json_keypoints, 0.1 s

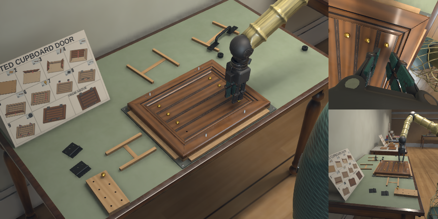R 509 -392 78, 1 0 -100, -86 50 -1, 28. Base. Camera 201 982 1361, 29 -65 -70, -91 -41 1
{"arm": {"points": [508.3, -392.5, 197.9, 529.9, -404.2, 78.1, 488.7, -380.1, 77.8]}, "base": [0.0, 0.0, 0.000]}

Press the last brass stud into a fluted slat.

{"arm": {"points": [535.9, -348.9, 210.5, 554.7, -363.6, 90.5, 517.0, -334.4, 90.5]}, "base": [-0.1, 0.0, -0.001]}
